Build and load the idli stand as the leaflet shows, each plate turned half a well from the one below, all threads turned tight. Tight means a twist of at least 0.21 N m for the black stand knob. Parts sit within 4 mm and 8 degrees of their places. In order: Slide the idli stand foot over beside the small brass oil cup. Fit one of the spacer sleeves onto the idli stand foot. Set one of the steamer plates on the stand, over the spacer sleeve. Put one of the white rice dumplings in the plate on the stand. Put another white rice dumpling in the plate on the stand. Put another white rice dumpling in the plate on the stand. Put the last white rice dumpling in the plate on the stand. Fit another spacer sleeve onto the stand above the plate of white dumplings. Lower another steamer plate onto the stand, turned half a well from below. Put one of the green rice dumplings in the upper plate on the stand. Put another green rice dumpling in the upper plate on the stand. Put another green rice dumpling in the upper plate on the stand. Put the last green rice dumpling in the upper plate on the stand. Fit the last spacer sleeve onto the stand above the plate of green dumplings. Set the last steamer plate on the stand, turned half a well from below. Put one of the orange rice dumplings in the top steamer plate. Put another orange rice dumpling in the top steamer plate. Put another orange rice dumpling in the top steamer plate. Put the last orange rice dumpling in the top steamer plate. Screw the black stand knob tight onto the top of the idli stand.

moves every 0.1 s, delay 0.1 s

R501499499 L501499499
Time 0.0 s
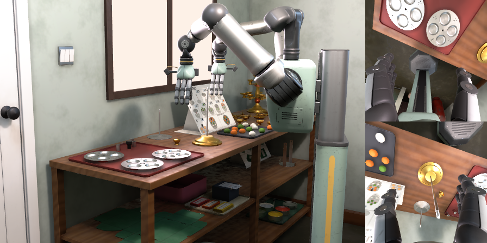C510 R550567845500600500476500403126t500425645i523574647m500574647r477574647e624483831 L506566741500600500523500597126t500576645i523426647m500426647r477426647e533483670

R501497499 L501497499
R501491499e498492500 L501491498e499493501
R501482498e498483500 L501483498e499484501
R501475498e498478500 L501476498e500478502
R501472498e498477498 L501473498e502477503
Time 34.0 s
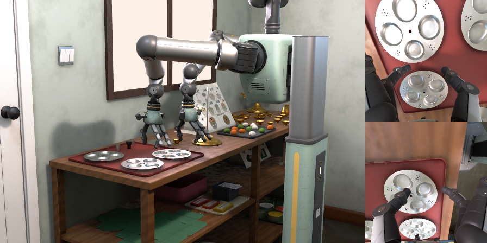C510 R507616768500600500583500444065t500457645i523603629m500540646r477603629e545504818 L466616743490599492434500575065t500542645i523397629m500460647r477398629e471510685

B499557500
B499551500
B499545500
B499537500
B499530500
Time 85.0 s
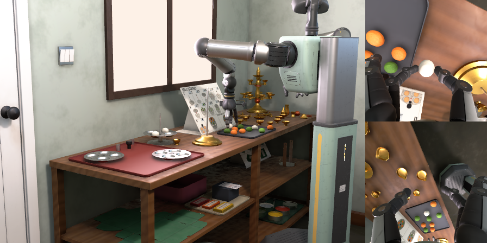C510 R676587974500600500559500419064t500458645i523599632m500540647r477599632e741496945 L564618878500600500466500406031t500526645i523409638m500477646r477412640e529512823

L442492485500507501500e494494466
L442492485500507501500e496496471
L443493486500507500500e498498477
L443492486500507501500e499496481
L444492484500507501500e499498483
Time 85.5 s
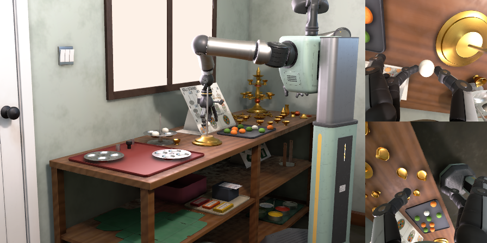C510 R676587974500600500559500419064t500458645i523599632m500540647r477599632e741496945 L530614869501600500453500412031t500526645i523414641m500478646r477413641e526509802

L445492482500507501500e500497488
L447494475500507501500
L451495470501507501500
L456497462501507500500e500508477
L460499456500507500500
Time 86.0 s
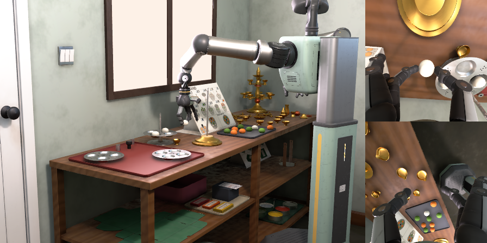C510 R676587974500600500559500419064t500458645i523599632m500540647r477599632e741496945 L504611859500600501443501418030t500526645i523414641m500478646r477413641e526509795

L466503455500506501500
L472507460500506501500
L483514475
L494519490e499511501
L500513498e499509503
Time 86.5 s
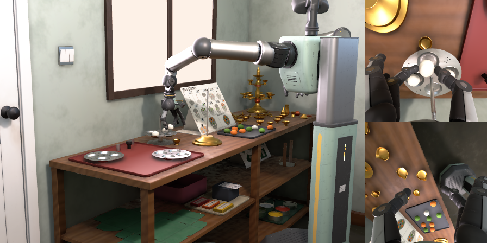C510 R676587974500600500559500419064t500458645i523599632m500540647r477599632e741496945 L487615838501600501435501424030t500526645i523414641m500478646r477413641e527513784

Le499505501
hold
hold
L501500500
hold
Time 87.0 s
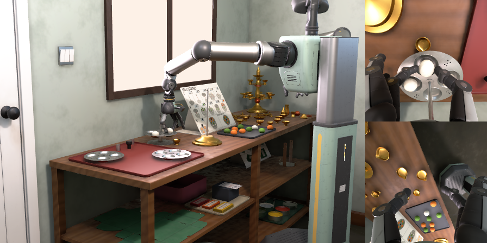C510 R676587974500600500559500419064t500458645i523599632m500540647r477599632e741496945 L486618838500600501435501424030t500525645i523414641m500478646r477413641e527515783

hold
hold
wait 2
L502498499
hold
L502499500
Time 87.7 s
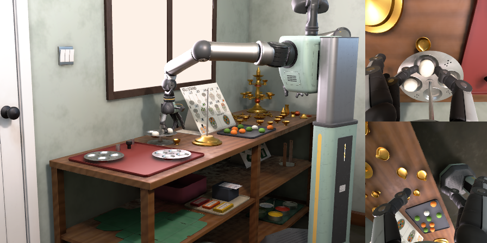C510 R676587974500600500559500419064t500458645i523599632m500540647r477599632e741496945 L486618838500600501435501424030t500525645i523414641m500478646r477413641e527515784

hold
hold
hold
L499500499
L497501500
L498501500
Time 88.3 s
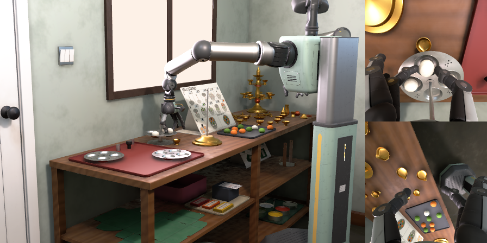C510 R676587974500600500559500419064t500458645i523599632m500540647r477599632e741496945 L486619838500600501435501424030t500525645i523414641m500478646r477413641e527516784

hold
hold
hold
L500500499t500498500m500502500
L499501499t500501500m500501500
L499501499m500499500
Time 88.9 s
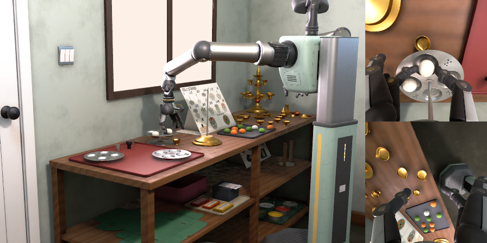C510 R676587974500600500559500419064t500458645i523599632m500540647r477599632e741496945 L485620838500600501435501424031t500526645i523414641m500477646r477413641e527516785

Lt500501500
Lt500501500m500499500
Lt500501500m500499500
Lt500505500i500499499m500494500r500499499
L501498500t500506500i500492495m500492500r500492495
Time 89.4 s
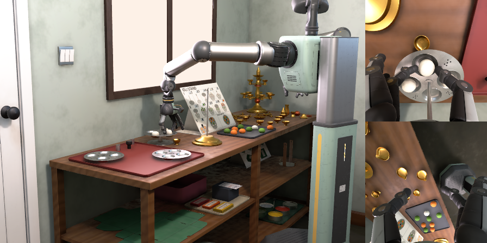C510 R676587974500600500559500419064t500458645i523599632m500540647r477599632e741496945 L485620838500600501435501424035t500528645i523414641m500475646r477413641e526516785

L501497500i500488492r500489492
L502494500i500488492r500489492
L505484504500502500500t500502500i500492494m500499500r500491493
L511476512500504500500i500495496
L523482528500509500500i500497497
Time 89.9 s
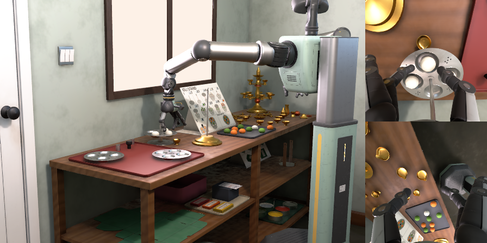C510 R676587974500600500559500419064t500458645i523599632m500540647r477599632e741496945 L486615840500600501433501425047t500533645i523400632m500468646r477400631e527515784

L534492543500514500500r500498499
L541499548499516500500e497494532
L544501547500517500500e499492536
L547501544500517500500e500494535
L549501539500517500500r500498498
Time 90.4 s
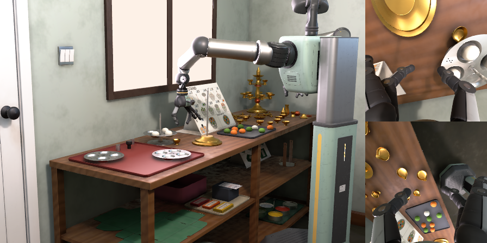C510 R676587974500600500559500419064t500458645i523599632m500540647r477599632e740496945 L506613862500600500416500446048t500533645i523398629m500468646r477399630e526511796

L551502535501517500500r500498498
L553504533500517500500
L554504534500517500500e506498540
L554504533500516499500
L554503534501516499500
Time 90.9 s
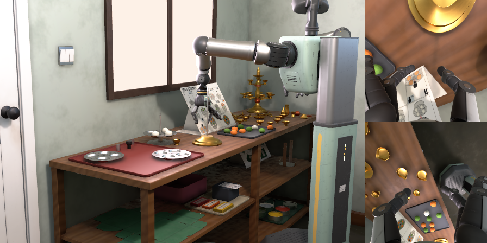C510 R676587974500600500559500419064t500458645i523599632m500540647r477599632e741496945 L536615884500600500402500478048t500533645i523398629m500468646r477399631e528510818

L554504533500517500500
L552504531500517500500e517500546
L552503532501516500500
L553503533501517500500
L553504533500517500500
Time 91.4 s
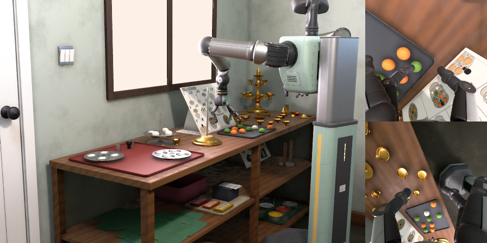C510 R676587974500600500559500419064t500458645i523599632m500540647r477599632e741496945 L563617901500600500400500506048t500533645i523398629m500468646r477399631e535511838

L553504532500516500500
L553504533501516499500e536503544
L552504532500517499500
L553503532500517500500
L552504532501516500500
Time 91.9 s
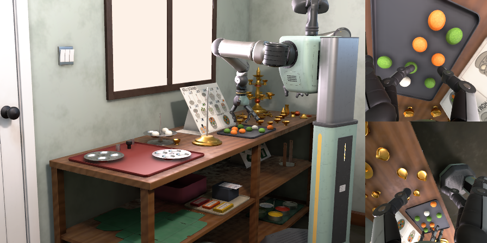C510 R676587974500600500559500419064t500458645i523599632m500540647r477599632e741496945 L591620919500600499407500537048t500533645i523398629m500468646r477399631e554513862

L549505530501516500500
L537509522501511500500
L523513513501506500500
L510509505501503500500
L502503500
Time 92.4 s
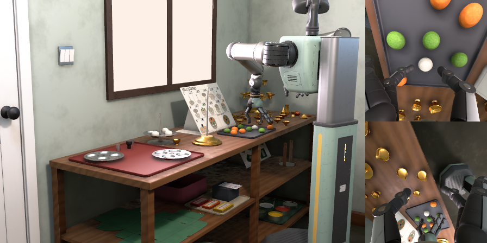C510 R677587974500600500559500419064t500458645i523599632m500540647r477599632e741496945 L611625932500600500417500556048t500533645i523398629m500468646r477399631e574518877

hold
hold
hold
hold
hold
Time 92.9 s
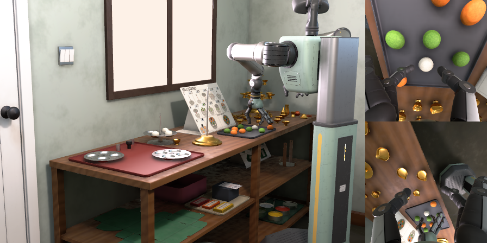C510 R676587974500600500559500419064t500458645i523599632m500540647r477599632e741496945 L611625932500600500417500556048t500533645i523398629m500468646r477399631e575518877

hold
L498499498
hold
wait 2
L502509500t500496500m500503500r500498498
L503517501t500495500m500505500
